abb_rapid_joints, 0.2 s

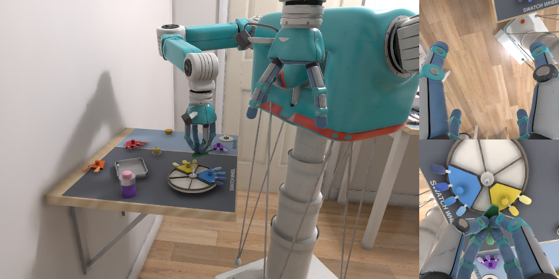R joints 82 29 -82 105 -98 81 2, 369 -37 85, 0 0 -100, 2 -100 0, 7, tips 0 -9 123, 9 0 123, 0 11 123, -11 0 123. L joints 79 71 -51 132 -72 99 -10, 323 238 264, -1 0 -100, 0 -100 0, 126, tips 0 73 123, 73 0 123, 0 -73 123, -73 0 123. Torso joints 445. Base. Camera 632 583 383, -39 -84 -38, -91 41 3
T_ROB_R: MoveAbsJ [82.4,28.9,-81.7,105.4,-97.5,81.4,1.7], vmax, fine, tool0;
T_ROB_R: g_MoveTo 6.6;
T_ROB_R: Set_thumb [0.0,-9.4,123.1];
T_ROB_R: Set_index [9.2,0.0,122.8];
T_ROB_R: Set_middle [0.0,10.7,123.4];
T_ROB_R: Set_ring [-10.9,0.0,123.0];
T_ROB_L: MoveAbsJ [78.8,71.2,-50.9,131.8,-71.7,99.2,-9.9], vmax, fine, tool0;
T_ROB_L: g_MoveTo 126.1;
T_ROB_L: Set_thumb [0.0,72.7,123.1];
T_ROB_L: Set_index [72.8,0.0,123.1];
T_ROB_L: Set_middle [0.0,-72.8,123.1];
T_ROB_L: Set_ring [-72.8,0.0,123.1];
Set_torso [444.5];
Set_base [0.0,0.0,0.0];

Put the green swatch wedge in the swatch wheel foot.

T_ROB_R: MoveAbsJ [82.6,26.6,-82.1,103.6,-97.9,80.5,-4.7], vmax, fine, tool0;
T_ROB_R: g_MoveTo 0.0;
T_ROB_R: Set_thumb [0.0,0.6,117.9];
T_ROB_R: Set_index [-3.8,0.0,114.8];
T_ROB_R: Set_middle [0.0,-4.2,115.4];
T_ROB_R: Set_ring [4.1,0.0,115.0];
T_ROB_L: MoveAbsJ [78.8,71.1,-50.9,131.8,-71.7,99.2,-9.8], vmax, fine, tool0;
